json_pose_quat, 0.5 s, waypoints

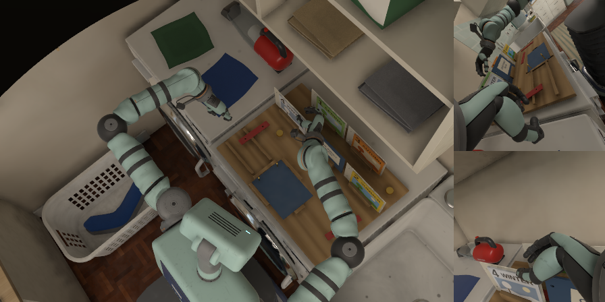R 612 247 1023, 1 85 -53, 100 -1 1, 21, tips 13 22 104, 18 56 106, 4 56 105. L 413 451 953, 0 1 -100, -42 91 1, 17, tips 14 -18 90, 14 -60 91, 5 -36 63. Base. Camera 144 -268 2485, 13 36 -92, 78 -61 -13
{"right": {"position": [0.612, 0.247, 1.023], "rotation": [0.338, -0.618, -0.618, -0.349], "gripper": 0.021, "thumb": [0.013, 0.022, 0.104], "index": [0.018, 0.056, 0.106], "middle": [0.004, 0.056, 0.105]}, "left": {"position": [0.413, 0.451, 0.953], "rotation": [0.000, 0.213, -0.977, -0.003], "gripper": 0.017, "thumb": [0.014, -0.018, 0.090], "index": [0.014, -0.060, 0.091], "middle": [0.005, -0.036, 0.063]}, "base": [0.000, 0.000, 0.000]}

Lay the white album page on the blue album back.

{"right": {"position": [0.613, 0.247, 0.990], "gripper": 0.017, "thumb": [0.013, 0.025, 0.105], "index": [0.018, 0.052, 0.106], "middle": [0.004, 0.053, 0.105]}, "left": {"position": [0.414, 0.451, 0.952]}}
